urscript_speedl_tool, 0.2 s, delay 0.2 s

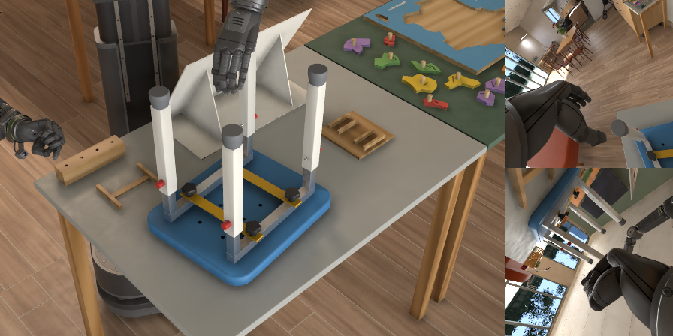R -425 1024 1205, 35 2 -94, 90 -27 33, 0, tips 18 37 67, 15 40 105, 5 37 63, -8 34 56, -18 33 50. L -32 701 1042, 1 100 -1, 39 1 92, 60, tips 13 -3 104, 17 -75 106, 3 -76 105, -10 -76 102, -24 -78 91. Base. Camera 1203, 1 66 75, 100 -1 0

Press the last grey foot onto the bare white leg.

speedl(in_tool([0.000, 0.000, 0.000, 0.00, 0.00, 0.00]), a=5) # right
rq_move(255) # right
set_thumb([0.000, 0.000, 0.000]) # right
set_index([0.000, 0.000, 0.000]) # right
set_middle([0.000, 0.000, 0.000]) # right
set_ring([0.000, 0.000, 0.000]) # right
set_little([0.000, 0.000, 0.000]) # right
speedl(in_tool([0.001, 0.000, -0.082, 0.00, 0.00, 0.00]), a=5) # left
rq_move(65) # left
set_thumb([0.000, 0.000, 0.000]) # left
set_index([0.000, 0.000, 0.000]) # left
set_middle([0.000, 0.000, 0.000]) # left
set_ring([0.000, 0.000, 0.000]) # left
set_little([0.000, 0.000, 0.000]) # left
set_base([0.000, 0.000, 0.00])
